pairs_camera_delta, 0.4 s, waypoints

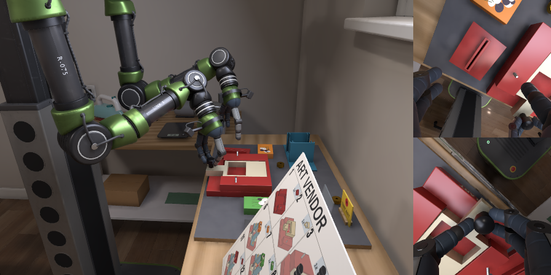R 15 69 929, 5 92 39, -65 -27 71, 18, tips 0 -18 144, 12 17 146, -12 18 146. L 85 -29 1040, 5 92 39, 30 35 -88, 105, tips 0 62 145, 12 -60 147, -12 -61 146. Base. Camera 506, -5 -92 -39

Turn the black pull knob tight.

R: position x=+1 y=-1 z=+1 rotation rx=-1.7 ry=-28.9 rz=-12.1 grip=+3 thumb thumb_x=+0 thumb_y=-2 thumb_z=+0 index index_x=+0 index_y=+1 index_z=+0 middle middle_x=+0 middle_y=+2 middle_z=+0 | L: position x=+0 y=+0 z=+0 grip=+1 thumb thumb_x=+0 thumb_y=+0 thumb_z=+0 index index_x=+0 index_y=+0 index_z=+0 middle middle_x=+0 middle_y=+0 middle_z=+0 | base forward=+0 left=-1 turn_left=+0.0
